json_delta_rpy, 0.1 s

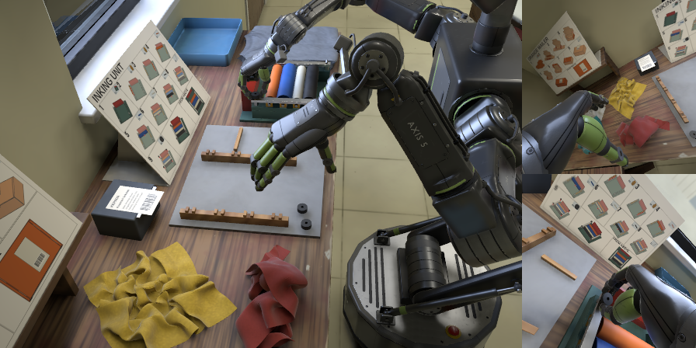R 574 -137 91, 1 0 -100, 100 2 1, 18, tips 15 30 124, 24 61 125, 6 63 126, -10 41 65, -22 39 59. L 400 448 329, 1 0 -100, -97 -25 -1, 96, tips 15 12 123, 21 -106 124, 4 -106 125, -13 -107 122, -28 -104 102. Base. Camera 347 999 829, 14 -72 -67, -99 -15 -5

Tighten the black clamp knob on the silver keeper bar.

{"right": {"rotation": {"roll": 0.0, "pitch": 0.0, "yaw": -10.3}, "grip": 0.02, "index": {"index_x": -0.2, "index_y": -1.0, "index_z": -0.6}, "ring": {"ring_x": 0.0, "ring_y": 0.0, "ring_z": -1.3}, "little": {"little_x": 0.5, "little_y": 0.3, "little_z": -1.3}}}
